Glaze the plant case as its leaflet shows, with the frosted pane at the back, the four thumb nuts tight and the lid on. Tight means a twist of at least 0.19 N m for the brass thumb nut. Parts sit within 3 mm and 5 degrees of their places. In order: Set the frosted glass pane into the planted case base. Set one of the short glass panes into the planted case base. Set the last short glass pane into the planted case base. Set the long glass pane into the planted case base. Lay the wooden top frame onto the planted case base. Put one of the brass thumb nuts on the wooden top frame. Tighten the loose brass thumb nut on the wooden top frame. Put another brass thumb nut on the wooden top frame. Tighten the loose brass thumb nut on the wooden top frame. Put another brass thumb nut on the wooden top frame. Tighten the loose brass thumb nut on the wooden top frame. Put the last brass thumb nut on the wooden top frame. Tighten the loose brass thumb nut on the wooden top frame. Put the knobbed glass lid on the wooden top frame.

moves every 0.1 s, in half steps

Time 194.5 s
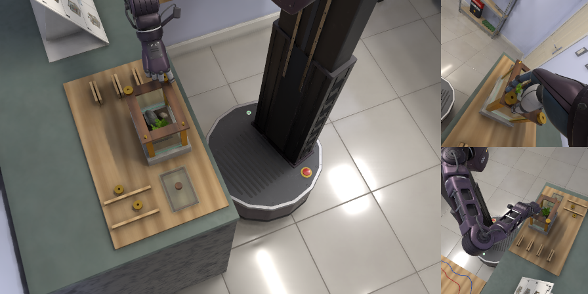C565 R471757419500600500526500403005t498528604i526552605m506538556r492534551l482534546e449683497

Rt510508500
Rt508505499r500500501
R501500498t509505499i496493497m500500501
Rt509505498i495493497
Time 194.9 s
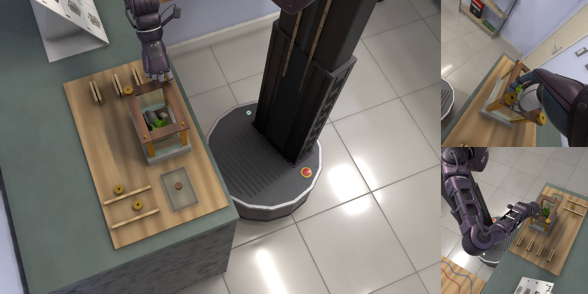C565 R471757419500600500526500403003t503529604i524552606m506538557r492534552l482534547e449683497

Rt509505498i493493497
Rt509506498i493493497
Rt510508497i494492497
Rt509509497i495491497
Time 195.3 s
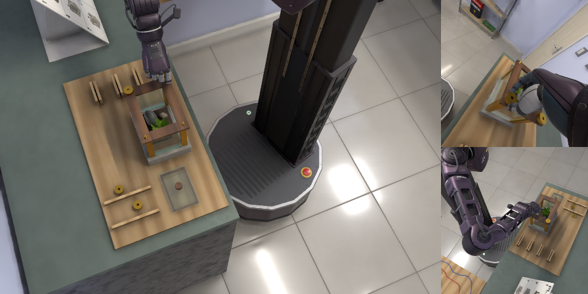C565 R471757418500600500526500403009t508526604i517555606m506538558r492534552l482534547e449683497

Rt508510497
Rt504499500i498501500
Rt502497500i499503500
Rt501495500i499505500
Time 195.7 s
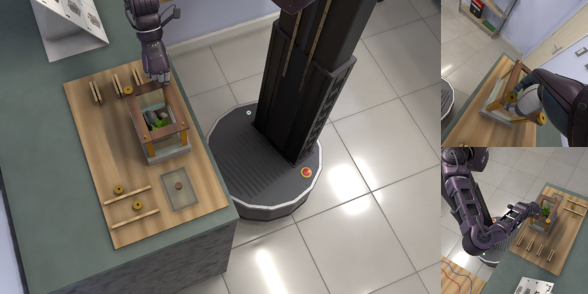C565 R471757419500600500526500403012t514523605i513557606m506538558r492534552l482534547e449683497

Rt499496500i500504500
Rt493498500i506501500
Rt487502500i512497500
Rt485506500i514494500
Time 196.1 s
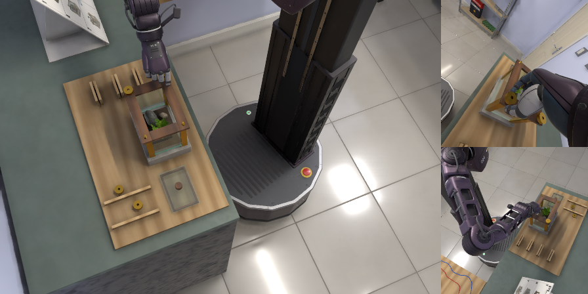C565 R471757419500600500526500403016t507520605i518560606m506538558r492534552l482534547e449683497

Rt490508499i509493499
Rt499509499i502492499
Rt506511499i496490498
Rt509511499i494489498
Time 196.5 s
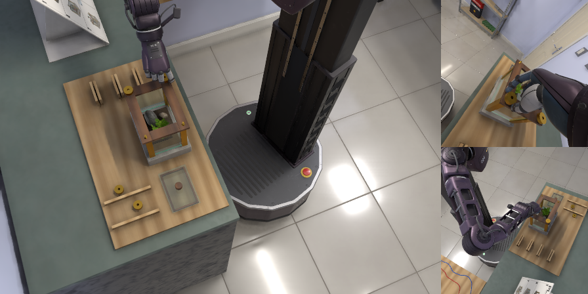C565 R471757419500600500526500403002t500530604i526551605m506538558r492534552l482534547e449683497

Rt508506500i495492498
Ri495493498
Rt509505499i495494497
Rt509505498i494494497
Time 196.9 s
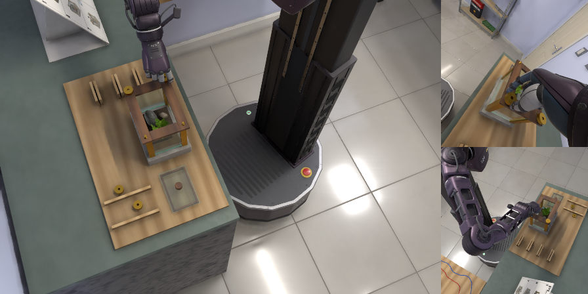C565 R471757419500600500526500403003t502529605i523552606m506538558r492534552l482534547e449683497

Rt511506498i494493497
Rt511507497i494492497
Rt510508497i494492497
Rt509509497
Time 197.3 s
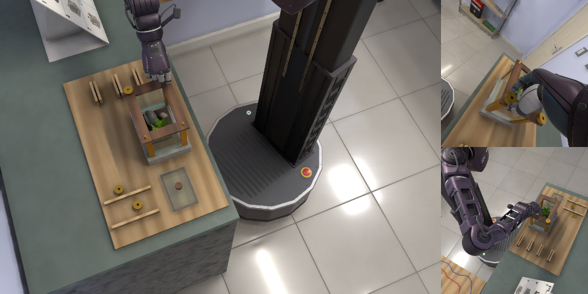C565 R471757418500600500526500403009t509525604i516555605m506538558r492534552l482534547e449683497

hold
Rt503499500i498501500
Rt502495500i498504500
Ri499505500
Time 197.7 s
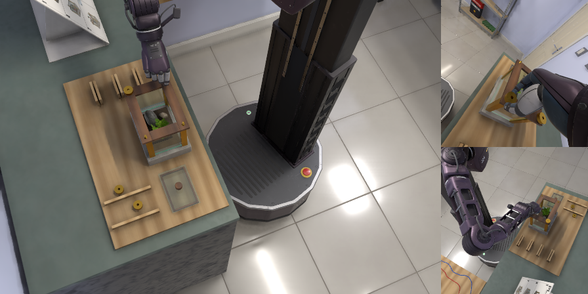C565 R471757419500600500526500403012t513523605i513557605m506538558r492534552l482534547e449683497

Rt496497500i504503500
Rt489501500i510499500
Rt485505500i514495500
Rt487507500i512493500
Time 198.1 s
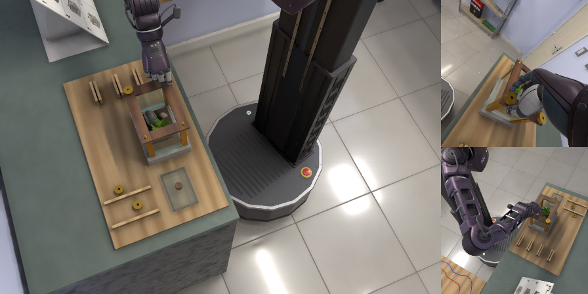C565 R471757419500600500526500403014t504521605i522559605m506538558r492534552l482534547e449683497

Rt495508499i505492499
Rt503510499i497491498
Rt508511498i493489497
Rt509506499i494492498
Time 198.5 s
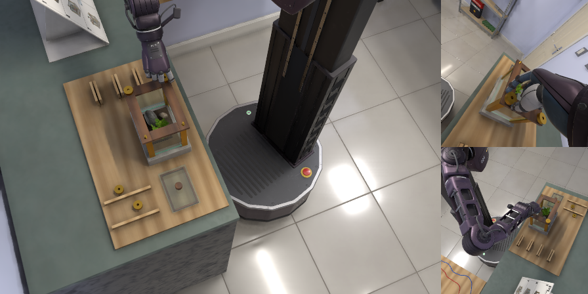C565 R471757419500600500526500403002t500530604i526551605m506538558r492534552l482534547e449683497

hold
Rt509505499i496493498
Rt509505499i495493498
Rt510506498i494493497
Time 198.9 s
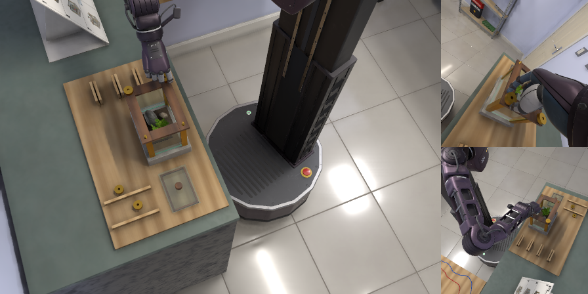C565 R471757418500600500526500403005t503528604i523553605m506538558r492534552l482534547e449683497

Rt510507498i493493497
Rt511508497i494492497
Rt510509497i495491497
Rt509510497
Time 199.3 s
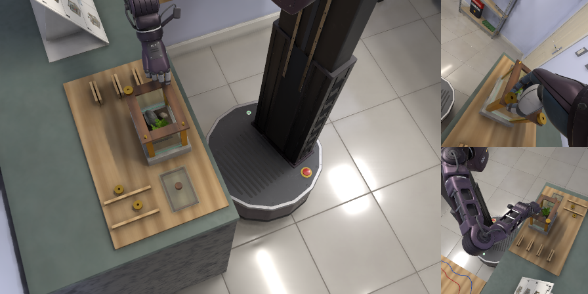C565 R471757418500600500526500403010t510524604i515556605m506538558r492534552l482534547e449683497

Rt505500500i498500500
Rt503497500i499503500
Rt502496500i499505500
Rt498497500i501503500
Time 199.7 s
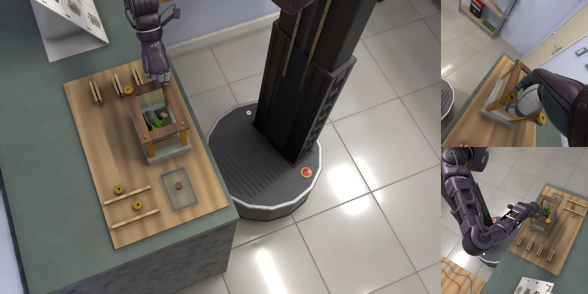C565 R471757419500600500526500403014t514522604i512559605m506538558r492534552l482534547e449683497

Rt491499500i507501500
Rt486503500i513497500
Rt486506500i514494500
Rt492508499i508493499
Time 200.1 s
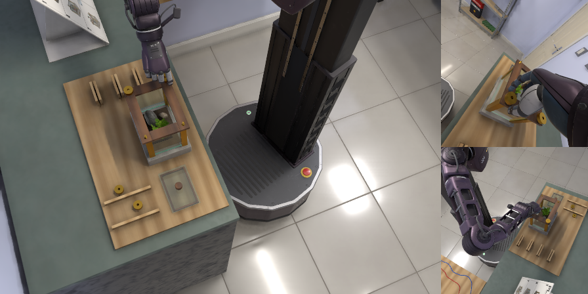C565 R471757419500600500526500403013t501522605i525558606m506538558r492534552l482534547e449683497

Rt500509499i500491499
Rt507511499i495489498
Rt509510499i494489498
Rt509506500i495492498
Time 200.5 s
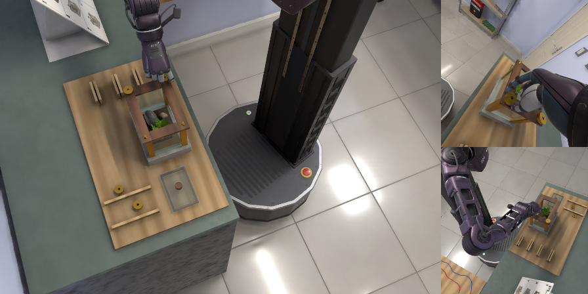C565 R471757418500600500526500403002t500530604i526551605m506538558r492534552l482534547e449683497

Rt509505499i495493497
Rt510505499i494493497
Rt510505498i493493497
Rt510506498i493492497
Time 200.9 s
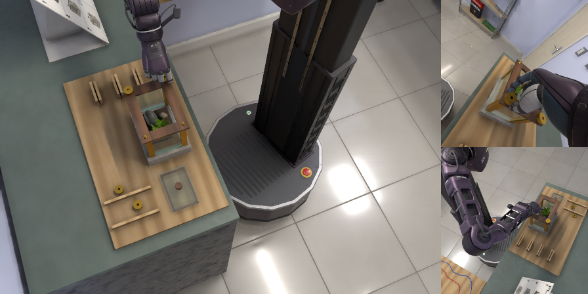C565 R471757418500600500526500403006t504527604i522554606m506538558r492534552l482534547e449683497

Rt510508497i494492497
Rt509509497i495491497
Rt508510497
Ri498490497
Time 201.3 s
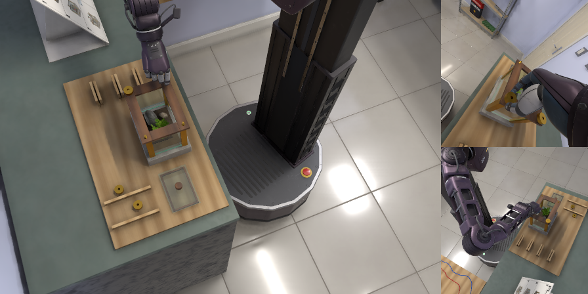C565 R471757418500600500526500403010t512525604i514556605m506538558r492534552l482534547e449683497

Rt502498500i498502500
Rt502495500i499505500
Rt500495500
Rt495497500i505502500
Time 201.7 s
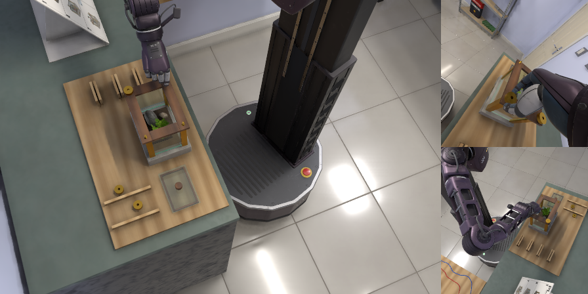C565 R471757419500600500526500403015t514521604i512560605m506538558r492534552l482534547e449683497

Rt488501500i511498500
Rt485506500i514494500
Rt489508500i510493500
Rt497509499i503492499
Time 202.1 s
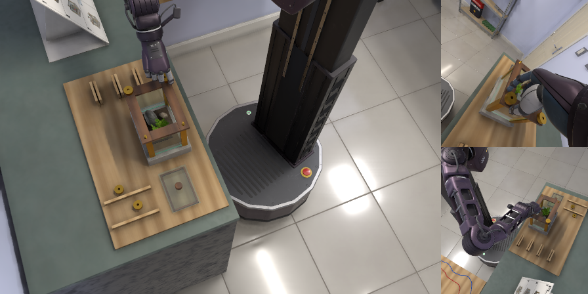C565 R471757419500600500526500403012t501523605i525557606m506538558r492534552l482534547e449683497

Rt505510499i497490498
Rt508511498i494489497
Rt508505500i495492498
Ri495493498
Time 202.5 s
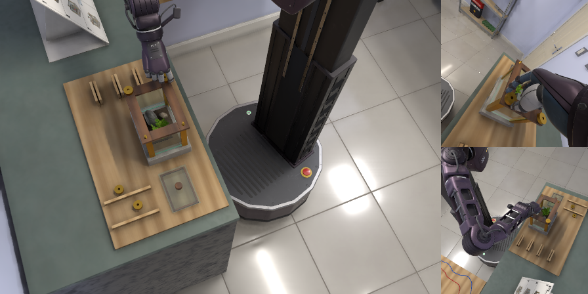C565 R471757419500600500526500403001t501531604i525551605m506538558r492534552l482534547e449683497

Rt509504499i495494497
Rt509505498i494494497
Rt510506498i494493497
Rt510507497i494493497
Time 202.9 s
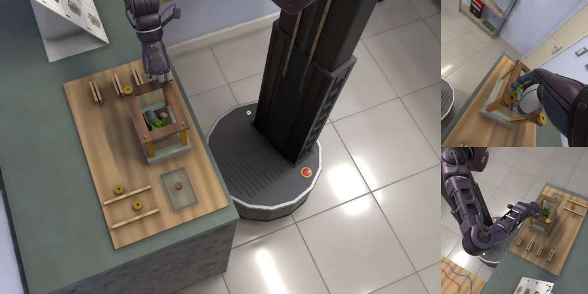C565 R471757418500600500526500403005t504528604i521553605m506538558r492534552l482534547e449683497

Rt510508497i494492497
Rt509509497i495491497
Rt508510497
Rt504499500i498501500
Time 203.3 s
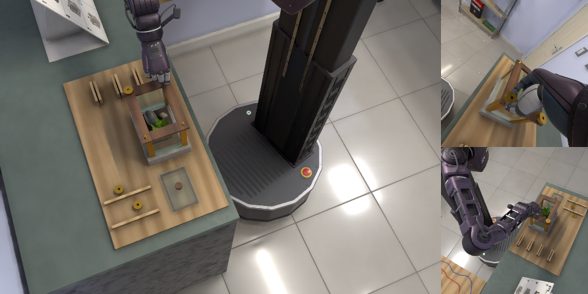C565 R471757419500600500526500403010t512525604i513556605m506538558r492534552l482534547e449683497

Rt502496499i499504500
Rt501495500i499505500
Rt496496500i502503500
Rt490499500i508500500
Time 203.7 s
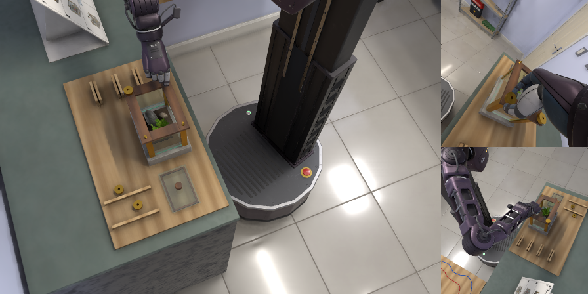C565 R471757419500600500526500403016t513520604i513560605m506538558r492534552l482534547e449683497

Rt485504500i513496500
Rt486507500i513494500
Rt494508500i507493500
Rt502510500i499491499
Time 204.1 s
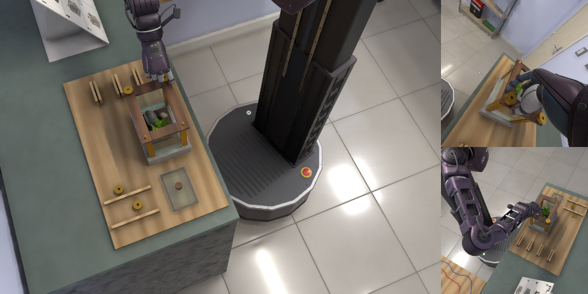C565 R471757419500600500526500403009t497525604i527555605m506538558r492534552l482534547e449683497

Rt508511499i494489498
Rt509508500
Rt508505499
Rt508505499i495493497
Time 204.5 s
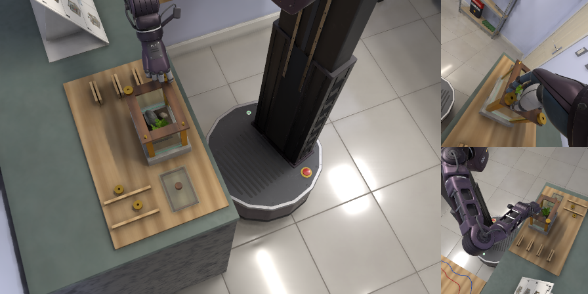C565 R471757418500600500526500403003t502530604i524551606m506538558r492534552l482534547e449683497

Rt509505498
Rt510505498i494493497
Rt511506498i494493497
Rt511507497i494492497
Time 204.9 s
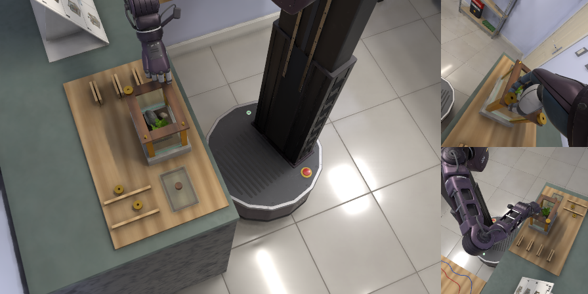C565 R471757418500600500526500403008t507526604i518555605m506538558r492534552l482534547e449683497

Rt510509497i495491497
hold
Rt504500500i497501500
Rt503498500i498503500
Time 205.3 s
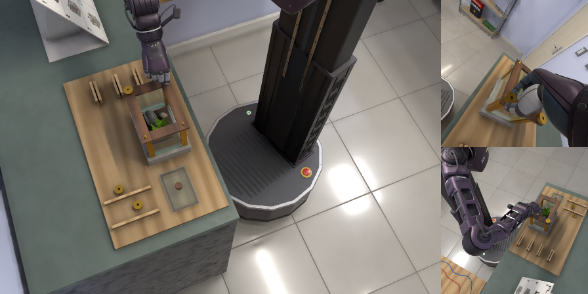C565 R471757419500600500526500403012t512523604i513557606m506538558r492534552l482534547e449683497

Rt502496500i498505500
Rt499496500i500503500
Rt493498500i506501500
Rt487502500i512497500
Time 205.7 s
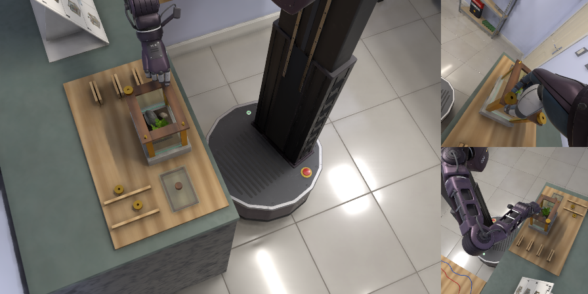C565 R471757419500600500526500403017t510520605i516560606m506538558r492534552l482534547e449683497

Rt486506500i514494500
Rt490508499i509493499
Rt499509499i502492499
Rt506511499i496490498
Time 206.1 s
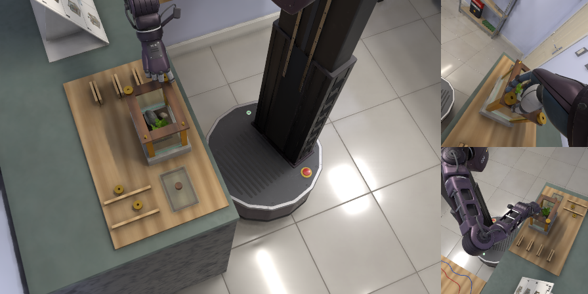C565 R471757419500600500526500403004t499529604i527552605m506538558r492534552l482534547e449683497

Rt509511499i494489498
Rt508506500i494492498
Rt508505499
Rt509505499i495493497
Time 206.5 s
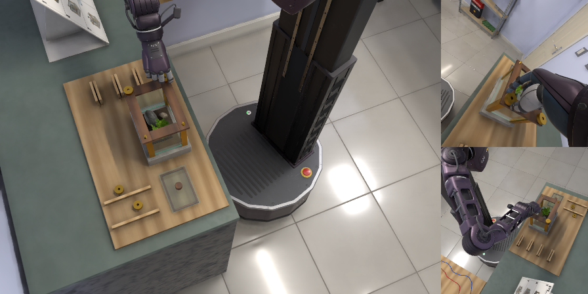C565 R471757418500600500526500403003t502529604i523552606m506538558r492534552l482534547e449683497

Rt510506498i495493497
Rt511506498i494493497
Ri494493497
Rt511508497i494492497
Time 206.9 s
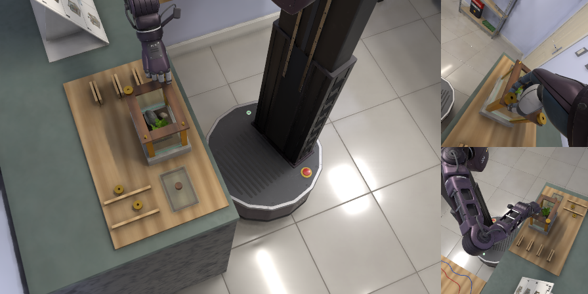C565 R471757419500600500526500403009t507525604i518555606m506538558r492534552l482534547e449683497

Ri495491497
Rt508510497
Rt504499500i498501500
Rt503496500i499504500
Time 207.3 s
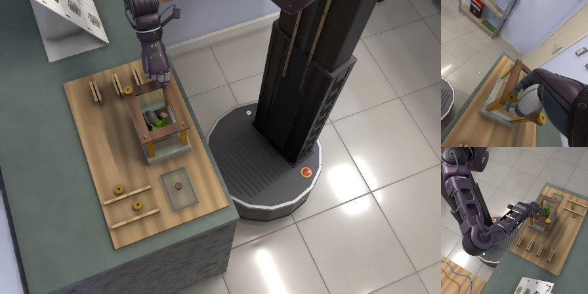C565 R470757418500600500526500403012t513523604i512557605m506538558r492534552l482534547e449683497

Rt501496500i499505500
Rt496497500i504503500
Rt489501500i510499500
Rt485505500i514495500
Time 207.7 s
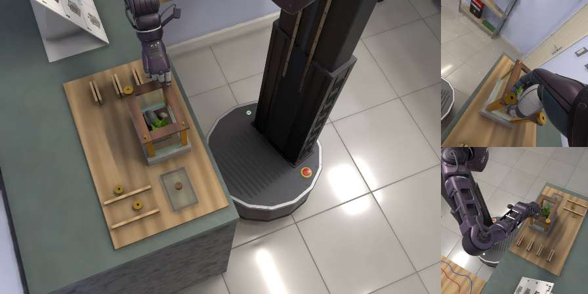C565 R471757419500600500526500403017t510520605i517560606m506538558r492534552l482534547e449683497

Rt487507500i512493500
Rt495508499i505492499
Rt503510499i497490498
Rt508511498i493489497
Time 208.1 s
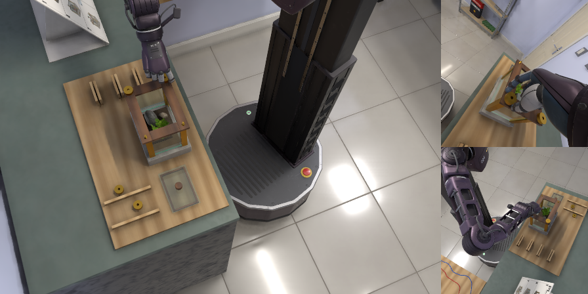C565 R471757419500600500526500403003t499529604i527552605m506538558r492534552l482534547e449683497

Rt509506500i494492498
Rt509505500
Rt509505499i495493497
Rt510506498i495492497
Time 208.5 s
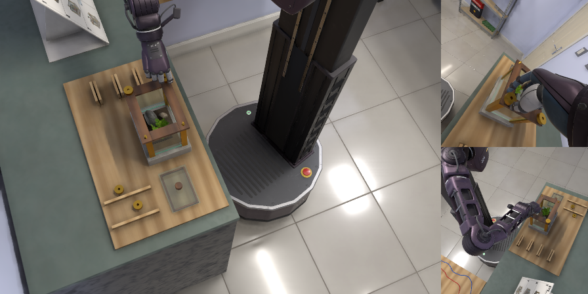C565 R471757418500600500526500403004t502529604i523553605m506538558r492534552l482534547e449683497

Rt510506498i494492497
Rt511506498i494492497
Rt511507498i494491497
Rt510509497i495490497
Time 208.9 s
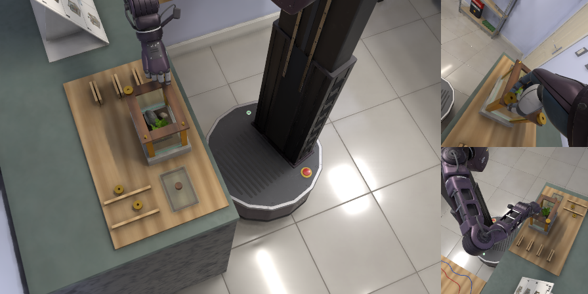C565 R470757418500600500526500403009t509525604i516556606m506538558r492534552l482534547e449683497

Rt509510497i497490497
Rt504499500i497500500
Rt502496500i499503500
Rt501495500i499504500
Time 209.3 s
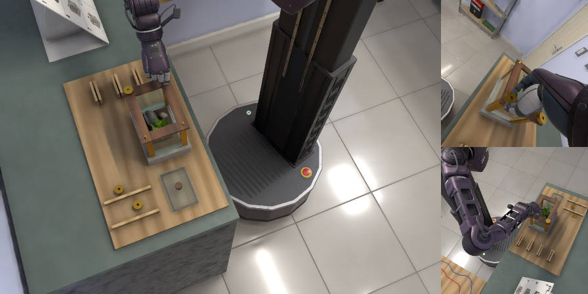C565 R471757419500600500526500403013t513522604i512558606m506538558r492534552l482534547e449683497

Rt499496500i502503500
Rt492499500i508501500
Rt486503500i513497500
Rt485507500i513494500
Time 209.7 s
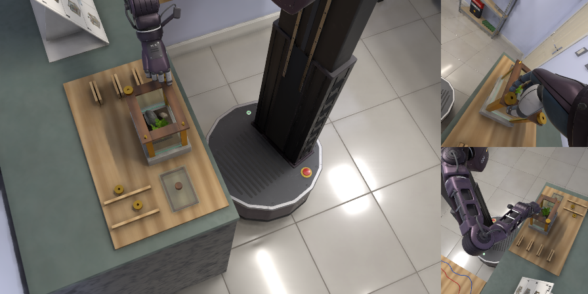C565 R471757419500600500526500403015t503521605i522559606m506538558r492534552l482534547e449683497

Rt491508499i507493499
Rt501510499i500491499
Rt507511499i495489498
Rt509510499i494489498
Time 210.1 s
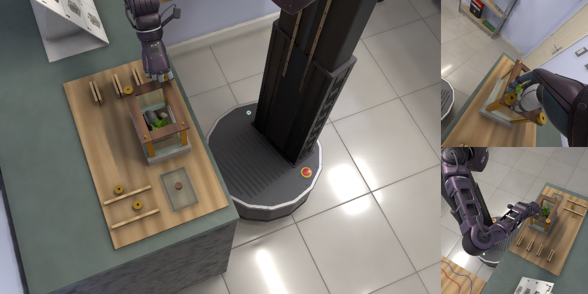C565 R471757419500600500526500403001t501531604i525551605m506538558r492534552l482534547e449683497

Rt508505500i495493498
Rt508505499
Rt509505499i495494497
Rt510505498i494493497
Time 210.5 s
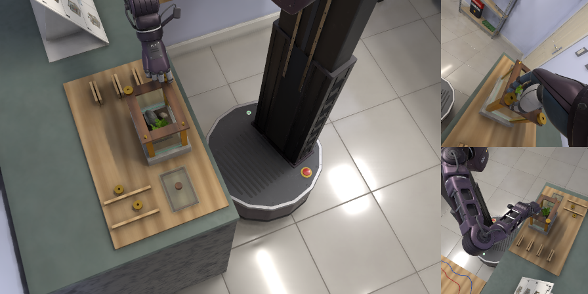C565 R471757418500600500526500403004t503529604i523553606m506538558r492534552l482534547e449683497

Rt510506498i493493497
Rt511507497i494492497
Rt510508497i495491497
hold
